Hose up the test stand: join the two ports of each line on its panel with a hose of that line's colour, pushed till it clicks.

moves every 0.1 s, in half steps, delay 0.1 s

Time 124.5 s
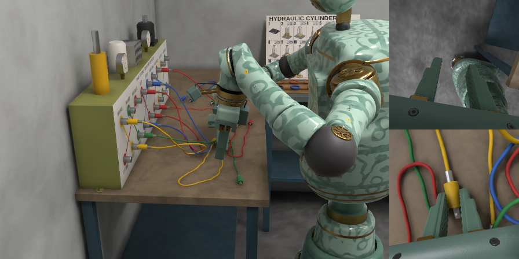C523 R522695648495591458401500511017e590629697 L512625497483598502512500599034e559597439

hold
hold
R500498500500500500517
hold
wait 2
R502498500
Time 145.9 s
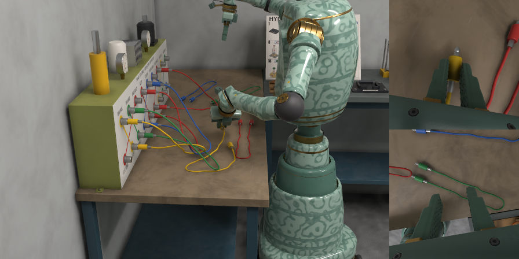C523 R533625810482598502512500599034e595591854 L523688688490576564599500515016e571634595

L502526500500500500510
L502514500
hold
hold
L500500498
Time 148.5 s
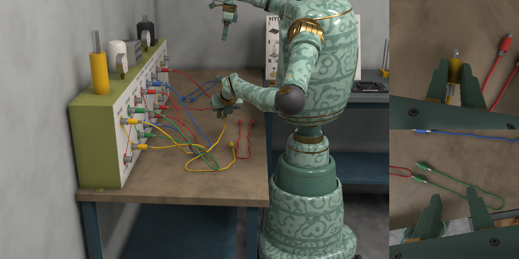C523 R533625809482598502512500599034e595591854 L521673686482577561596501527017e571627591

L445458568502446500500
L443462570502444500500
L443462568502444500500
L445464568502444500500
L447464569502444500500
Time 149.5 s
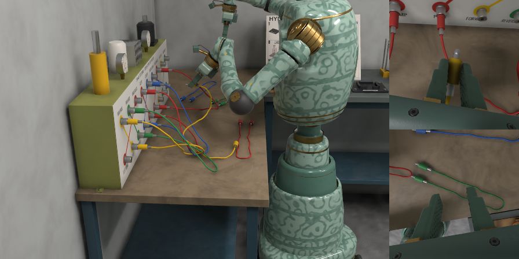C523 R533625810483598502512500599034e595591854 L492654723438577518528500596017e539648648

L459566545502476500500
L468586534500492500500
L471580538e495492518
L471564548e490484531
L470542556
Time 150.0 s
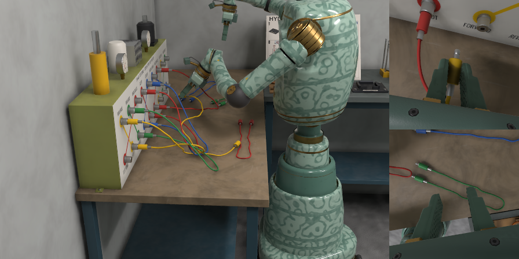C523 R533625809482598502512500599034e595591854 L481672736436576507512501599017e538646664

L474528556
L481516545
L486512529
L493508514
hold
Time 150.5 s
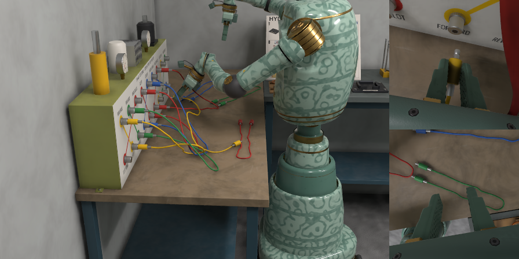C523 R533625810482598502512500599034e595591854 L475677748436576507512500599017e536641676

hold
hold
L492502495
L480506493
L472506492
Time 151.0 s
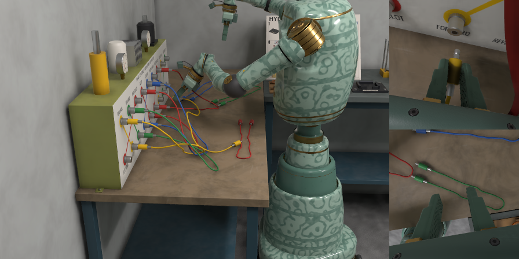C523 R533625810482598502512500599034e595591854 L474678747436577508512500599017e536641676

L470504492
L474502496
L480500499
L484498501
L486500501500500500500
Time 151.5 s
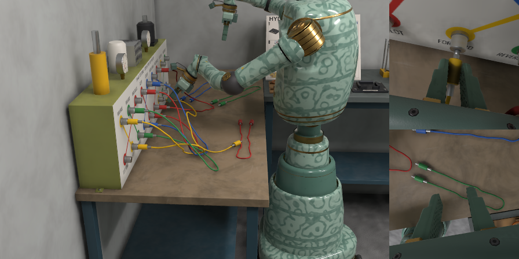C523 R533625810482598502512500599034e595591854 L467679747436576508512500599017e534638677

L490502499
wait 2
L486502499
L482502501
L480502501
L476502502
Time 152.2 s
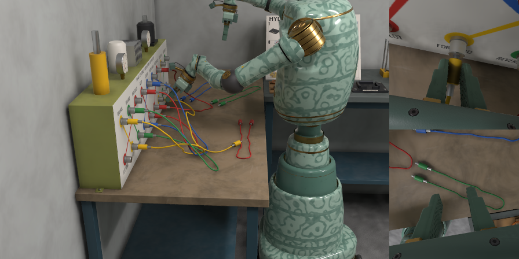C523 R533625809482598502512500599034e595591854 L466679747436576508512501599017e534637678

L472502502
L470502502
L470502502
L478502501
L484502501
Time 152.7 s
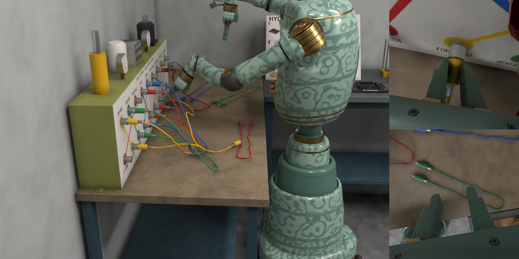C523 R534625809482598502512500599034e595591854 L465679747436577507512501599017e533636680

L490502499e495496492
L496502500
L500502500
L502502500
hold
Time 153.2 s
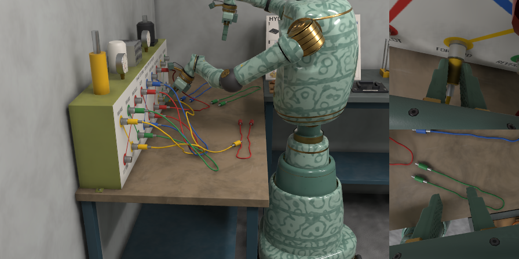C523 R533625810482598502512500599034e595591854 L465679747436576507512501599017e533636678

hold
R492508499500494502500 L502502500500500498517
R482520499500486504500 L504500498
R466536496500474506500 L512494497
R448550495499464508500 L522484495
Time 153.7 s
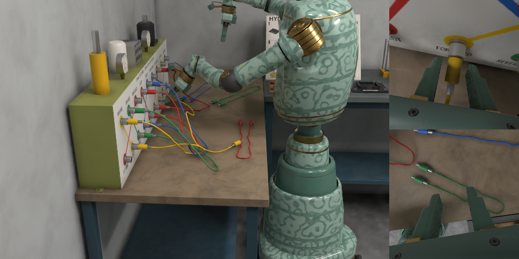C523 R531628810481598501507500600034e595592854 L465679747436576507512500599034e533637678

R438562494499456510500 L543468493
R432570493497450512500 L565454492
R430572493497448514500 L579444489e515526481
R430572493495448514500 L581438481500498498500e517526485
R430572491495448512500 L573438457500498494500
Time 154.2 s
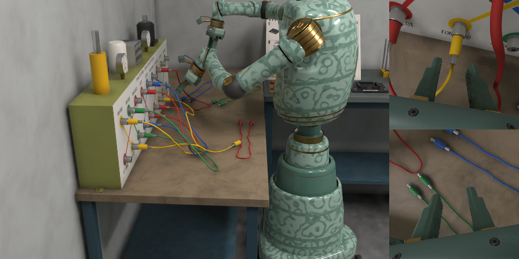C523 R514645808475596490465501594034e588600853 L479669745436576508513500599034e536642673

R430572491495448512500 L559444430499498490500
R430572491493448512500 L544454411497498486500
R434570492491450511500 L533462404497498486500e530534476
R446558494493460510500 L524470413497498486500e531530488
R458544495495470508500 L519474427497498488500e500502468
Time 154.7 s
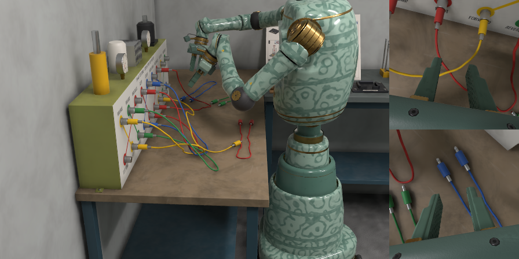C523 R496666806476593472425501566034e577613846 L493655726443582508513499599034e543652666

R466536496496474506500 L519476433497500490500e452456415
R472530496496478504500 L521474419497500488500e427412367
R478520497498484504500 L527470404497500484500e436388351
R490510499500492502500 L531466396497500482500e462384357
L533464396497500482500e489390369
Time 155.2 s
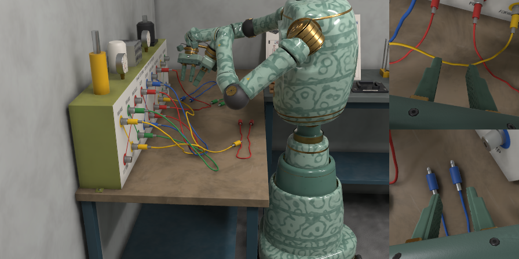C523 R487675805481591462411500546034e568619839 L499647705452587506513500599034e533638641

L533464398497500482500e514402379
R500498500 L531464396497498482500
L529462396497498482500
L529462398497500482500
L531462398497500482500e563454422
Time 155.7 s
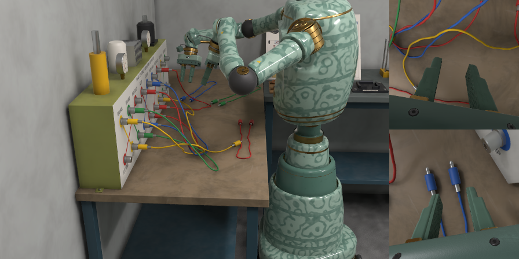C523 R486676805481591462411500545034e568619839 L507637676466594504512500599034e538615609

L531462398497500482500e569458430
L528466406497500484500e568460440
L526468416497498486500
L518476437497498490500
L511484459498500494500
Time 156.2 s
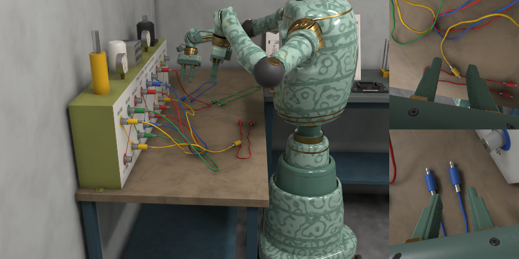C523 R486676805481591462411500545034e568619839 L514627651480598503512500599034e556604591

L505494480
L502498494
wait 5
R502498500
hold
hold
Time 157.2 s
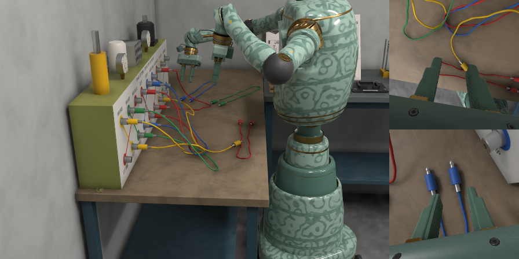C523 R487676806481591463411500545034e568619839 L515625645482598502512500599034e560601588

R498510496
R495524490500498500500
R489546479500496500500
R486562473500496502500
R486564473500496502500
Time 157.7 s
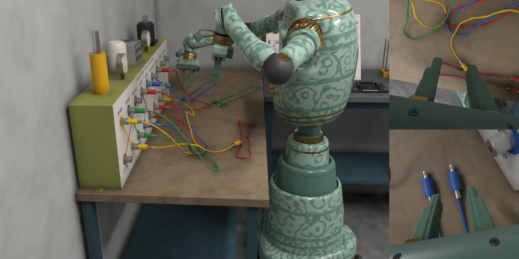C523 R485683802482591462410500543034e566622836 L515625645482598502512500599034e560601588

R489558481500498500500
R493544487
R499530492
R500514496
hold
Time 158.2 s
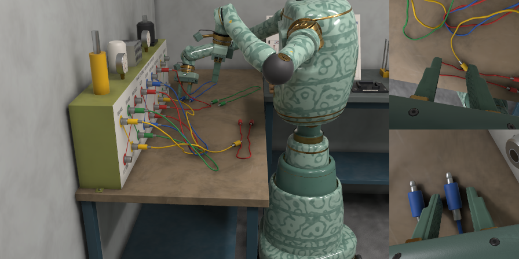C523 R483696798482591461409500542033e562629829 L515625645482598502512500599034e560601588

R500502500500500500467 L500500502
hold
hold
R502502500
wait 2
R508492505
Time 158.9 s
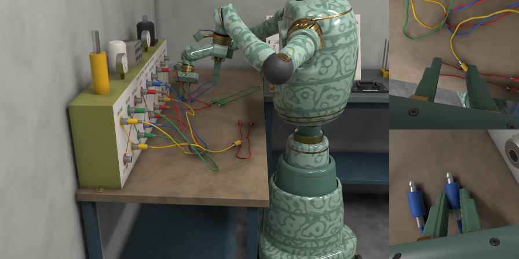C523 R482696798482590461409500542016e562629829 L515626645482598502512500599034e560601588

R513478509
R525456516
R535438522e531462546
R538428527
R540424527500502500500
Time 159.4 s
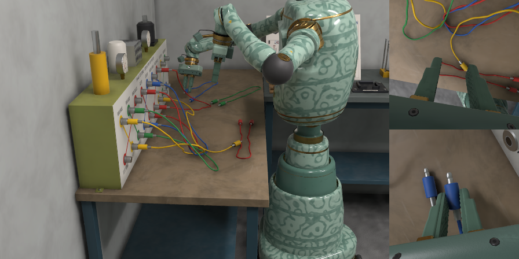C523 R488685802482591462409499542016e567625836 L515625645482598502512500599034e560601588

R537426521500516498500
R527430510498530498500
R512450497498542498500
R499470486500550498500
R493482480500552498500
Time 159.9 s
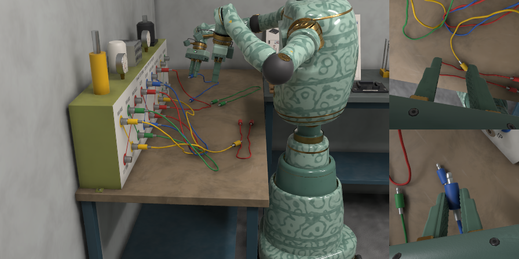C523 R495669805473591468423500564016e578615846 L515625645482598502512500599034e560601588

R493484482500552500500
R493484482498554500500
R495484482498554500500
R495482482500552500500
R495484482500552498500
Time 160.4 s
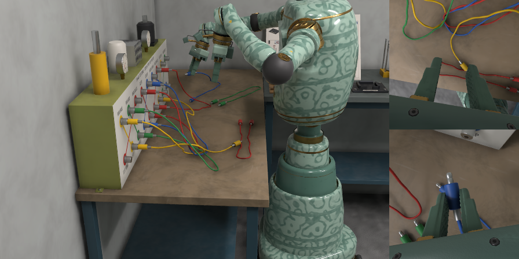C523 R492664800460590485464500593016e577613846 L515625646482598502512500599034e560601588

R493488482500554498500
R491496483500552500500
R481520489500542500500
R468546494500528498500
R466558500498514500500
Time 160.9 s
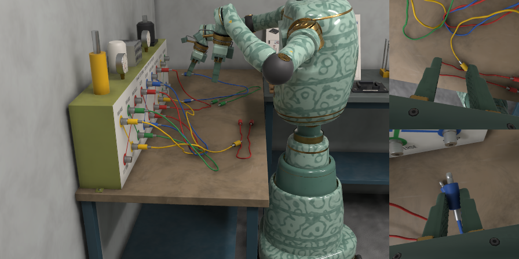C523 R488666796458591504508500600016e568614841 L515625645482598502512500599034e560601588

R468554502498506502500
R478542503
R486528501
R494514502
R498504500
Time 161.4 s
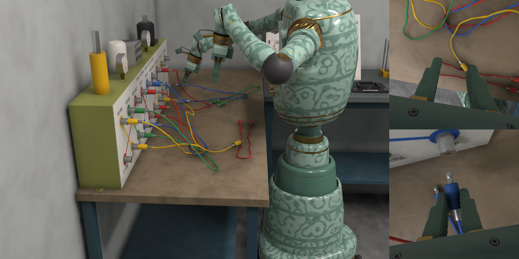C523 R482677796458591505512500599016e564621835 L515626645482598502512500599034e560601588

hold
hold
R492500503
R483504507502500502500
R480504507
R478502507500502502500
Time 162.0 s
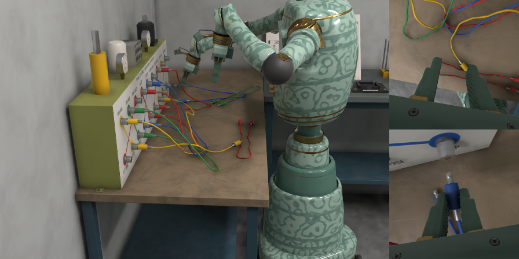C523 R480678797457590505512500599016e563621834 L515626645482598502512500599034e560601588

R478500505
R482500503500500502500
R486498501
R488498501
hold
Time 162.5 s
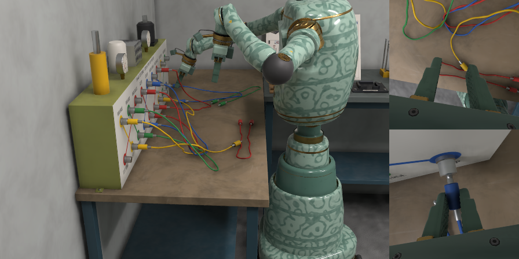C523 R475679798457590506513500599016e560622832 L515625645482598502512500599034e560601588

hold
hold
hold
R490498501
R486498501
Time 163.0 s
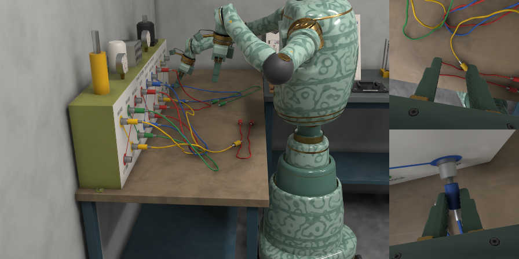C523 R474679798457590506513500599016e560622831 L515625645482598502512500599034e560601588

R482498503
R476498502
R472498504 L496500500500500498500
R470500504
hold
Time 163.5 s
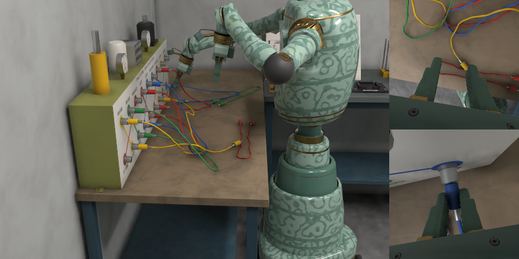C523 R472679798459591505513500599016e558622829 L516625645483598502512500599034e560601588

hold
R484498503
R490498503
R496498502
R500498500
